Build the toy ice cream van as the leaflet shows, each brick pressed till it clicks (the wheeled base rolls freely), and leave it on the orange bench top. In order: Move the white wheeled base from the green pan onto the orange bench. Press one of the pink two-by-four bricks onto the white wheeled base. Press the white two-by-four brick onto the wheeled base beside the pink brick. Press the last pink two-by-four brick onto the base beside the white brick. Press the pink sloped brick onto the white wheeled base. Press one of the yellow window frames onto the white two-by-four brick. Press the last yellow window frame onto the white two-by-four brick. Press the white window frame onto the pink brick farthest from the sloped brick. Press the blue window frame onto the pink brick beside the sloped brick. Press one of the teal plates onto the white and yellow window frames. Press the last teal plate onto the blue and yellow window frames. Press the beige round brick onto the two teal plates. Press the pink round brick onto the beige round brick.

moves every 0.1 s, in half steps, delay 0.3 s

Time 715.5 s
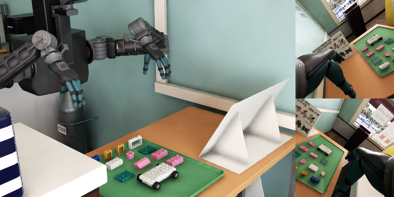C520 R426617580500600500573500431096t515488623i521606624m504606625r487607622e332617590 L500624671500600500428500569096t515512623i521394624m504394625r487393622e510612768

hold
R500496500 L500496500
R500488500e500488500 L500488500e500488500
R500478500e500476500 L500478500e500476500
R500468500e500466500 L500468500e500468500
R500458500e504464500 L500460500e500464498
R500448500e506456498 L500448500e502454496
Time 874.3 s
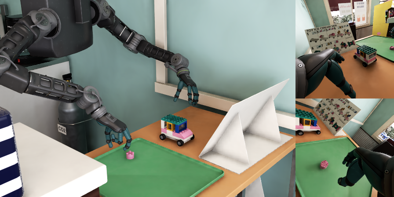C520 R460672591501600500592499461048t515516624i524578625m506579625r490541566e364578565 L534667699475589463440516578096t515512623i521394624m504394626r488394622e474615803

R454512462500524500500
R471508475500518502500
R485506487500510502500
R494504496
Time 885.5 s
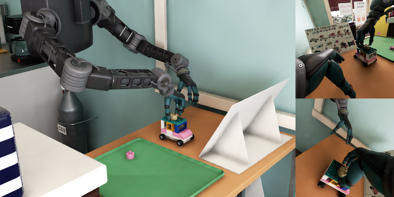C520 R520662651499600502568499573048t515515624i524578625m506579625r490540566e431595585 L534667699475589463440516578096t515512623i521394624m504394626r488394622e474615803

R423500433498500500500
R419522431
R423532433500498500500
R425540433
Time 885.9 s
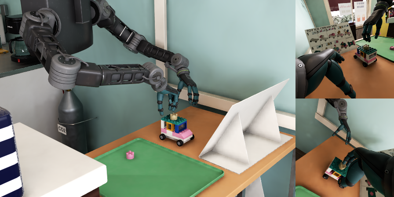C520 R508657640499600501568500573048t515515624i524578625m506579625r490540566e418590575 L534667699475589463440516578096t515512623i521394624m504394626r488394622e474615803

R425546433
R427548435498500500500
R427548435
R430544439e438484487
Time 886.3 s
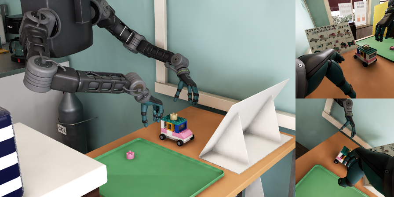C520 R492665625500600501568500574048t515515624i524578625m506579625r490540566e401590568 L534667699475589463440516578096t515512623i521394624m504394626r488394622e474615803

R438540445
R458528460
R475518477
R488508490
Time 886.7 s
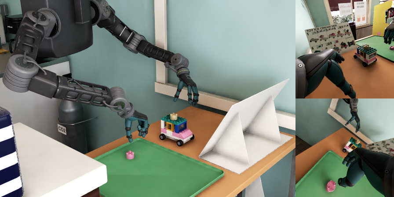C520 R477674612500600500568500574048t515515624i524578625m506579625r490540566e387587565 L534667699475589463440516578096t515512623i521394624m504394626r488394622e474615803

R494504494
hold
hold
hold
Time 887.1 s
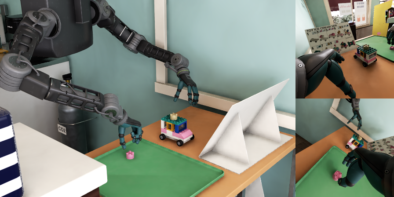C520 R473677609500600500567500574048t515515624i524578625m506579625r490540566e384587565 L534667699475589463440516578096t515512623i521394624m504394626r488394622e474615803

R498510500500498500500
R496522498
R496538496500498500500
R496546498
R498542500
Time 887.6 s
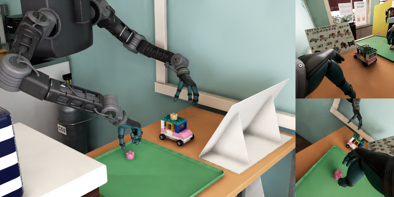C520 R473679608500600500567500574048t515515624i524578625m506579625r490540566e384588565 L534667699475589463440516578096t515512623i521394624m504394626r488394622e474615803

R500530500
hold
R500504500
R500500500
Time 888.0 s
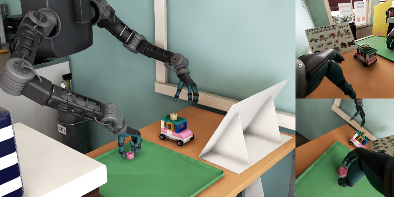C520 R473688608500600500566500575048t515515624i524578625m506579625r490540566e386592567 L534667699475589463440516578096t515512623i521394624m504394626r488394622e474615803

hold
Rt500505500i500495500m500496500
hold
Ri500496500m500496500
Rt500504500i500496500m500496500
Ri500496500m500496500
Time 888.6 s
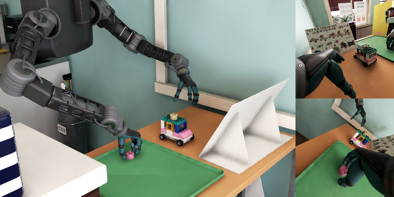C520 R473688608500600500566500575044t515517624i524575625m506577625r490540566e386592567 L534667699475589463440516578096t515512623i521394624m504394626r488394622e474615803

Rt500504500i500496500m500496500
Rt500504500i500496500m500496500
Rt500504500i500496500m500496500
Rt500504500i500496500m500496500
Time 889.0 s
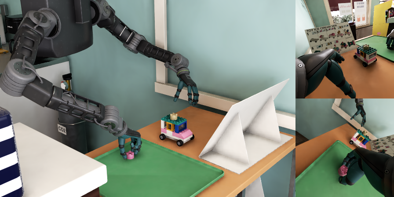C520 R473688608500600500566500575034t515522624i524570625m506572625r490540566e386592567 L534667699475589463440516578096t515512623i521394624m504394626r488394622e474615803

Rt500499500i500501500m500496500
Rt500501500i499500500m501500500
Rt501514497i499494498m500495498r500500499
Rt502525493i498488497m500491496r500500497
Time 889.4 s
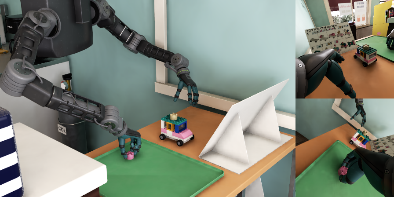C520 R473688608500600500567500575028t515525624i524567625m506567625r490540566e386592567 L534667699475589463440516578096t515512623i521394624m504394626r488394622e474615803

Rt502520494i499490498
Rt502522493i498488497m500490496r500500497
Rr500500497
R500498500
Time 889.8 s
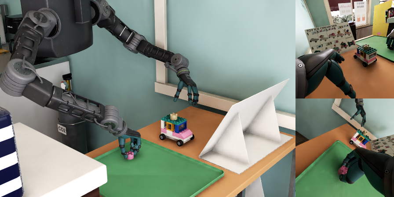C520 R473688608500600500567500575024t515527624i524566625m506567625r490540564e386592567 L534667699475589463440516578096t515512623i521394624m504394626r488394622e474615803

R500488500m499489496r500500497
R500472500t502523492
R504446502i499487496r500501497
R510426508t502524492
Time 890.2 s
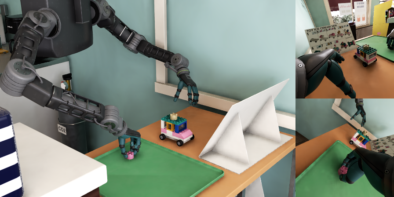C520 R473687608500600500567500575024t515527624i523566625m506567625r490540560e386591567 L534667699475589463440516578096t515512623i521394624m504394626r488394622e474615803

R531424525i498486496m500488496r500501498e514476493
R552434546t503525491m500488495r500501499e540488498
R568446561r500501499
R571456565t503526490i498486495m500487495r500501499
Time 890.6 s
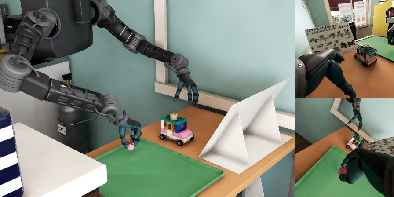C520 R475673610500600500567500575024t515528624i524566625m506567625r490541557e385586565 L534667699475589463440516578096t515512623i521394624m504394626r488394622e474615803

R573460565t503527490i498485495r500501499
R573460565
R575462567t503528489
R575466567t503529489i498485495m500486494e581502527
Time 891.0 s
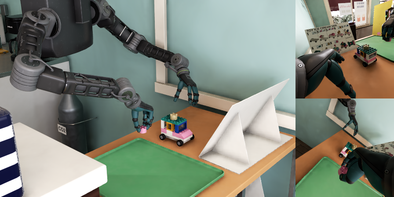C520 R490663624500600500567500575024t515528624i524566625m506567625r490542556e399588567 L534667699475589463440516578096t515512623i521394624m504394626r488394622e474615803

R575472569i498484495
R575480567t503530488
R573490565m499485494
R564498559
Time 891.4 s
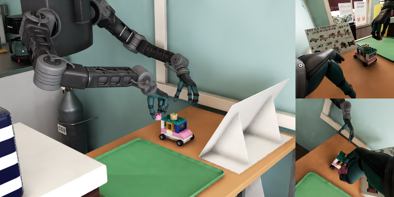C520 R506656639500600500567500575024t515528624i524566625m506567625r490543556e417590574 L534667699475589463440516578096t515512623i521394624m504394626r488394622e474615803

R542508538
R521514519
R506514504
R502510502
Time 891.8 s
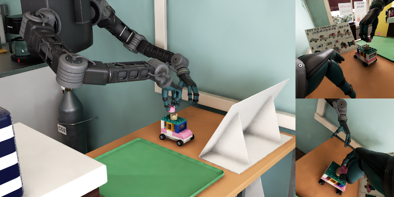C520 R519655651499600500566500575023t515528624i524566625m506567625r490543556e430592583 L534667699475590463440516578096t515512623i521394624m504394626r488394622e474615803

hold
hold
hold
hold
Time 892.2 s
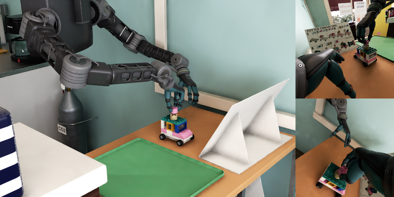C520 R521657651500600500567500575023t515528624i524566625m506567625r490543556e431593585 L534667699475589463440516578096t515512623i521394624m504394626r488394622e474615803

hold
R498504498502504500500
R496508498506508502500
R498508500
R500506500
R502506500
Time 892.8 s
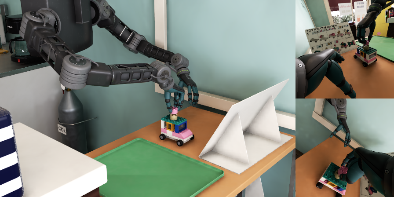C520 R520658651499600502569499573023t515528624i524566625m506567625r490543556e431594584 L534667699475589463440516578096t515512623i521394624m504394626r488394622e474615803

R500508500
hold
Rt504530488i497483494
hold
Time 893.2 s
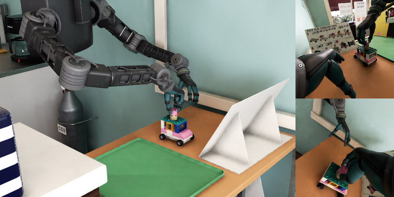C520 R520660651499600503569499572023t515528624i524566625m506567625r490543556e430594585 L534667699475589463440516578096t515512623i521394624m504394626r488394622e474615803

hold
R498508500
R498512500
R498516500
R498522500
R496524502
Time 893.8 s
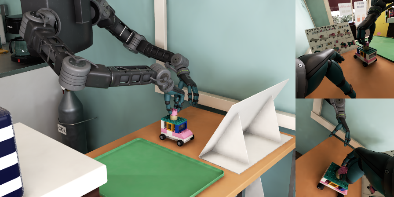C520 R520660651499600503569498572023t515528624i523566625m505566625r490543556e430595585 L534667699475589463440516578096t515512623i521394624m504394626r488394622e474615803

R496524502e502502502
R494524502
Ri498485496m500487495
R492516502
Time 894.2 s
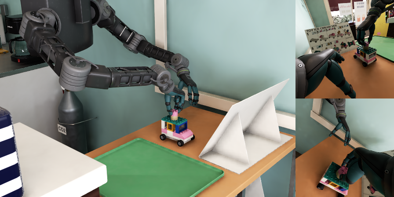C520 R521661651500600503569498572023t515527624i523565625m505565624r490543556e431595585 L534667699475589463440516578096t515512623i521394624m504394626r488394622e474615803

R492508502
R494504502
R496502500t502524492i498488496m500490496
Rt501508498i499496499m500496499
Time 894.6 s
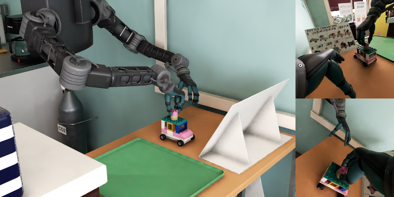C520 R520661651499600503569498572023t515527624i524565625m505566624r490543556e431594585 L534667699475589463440516578096t515512623i521394624m504394626r488394622e474615803

Rt500499500i500501500m500501500
Rt500497500i500503500m500503500
Rt500495500i500504500m500504500
Rt500488500i500512500m500512500r500498504
